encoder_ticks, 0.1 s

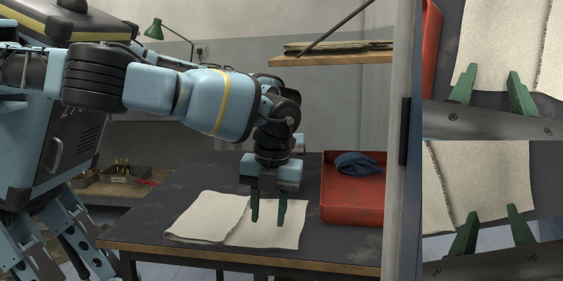R joints 112 22 -106 67 102 -74 -47, 590 -148 837, -9 8 -99, 100 -1 -9, 39. L joints 96 21 -80 71 88 -68 -47, 592 46 835, 2 -41 -91, -100 3 -4, 42. Torso joints 420. Base. Camera 708 -872 1175, -29 93 -24, 96 29 -5
3327,2301,842,2811,3205,1206,1517,39,3138,2287,1137,2856,3049,1278,1516,42,420,0,0,2048

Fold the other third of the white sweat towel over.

3325,2310,849,2812,3201,1232,1514,39,3131,2286,1149,2836,3061,1289,1489,42,420,0,0,2048
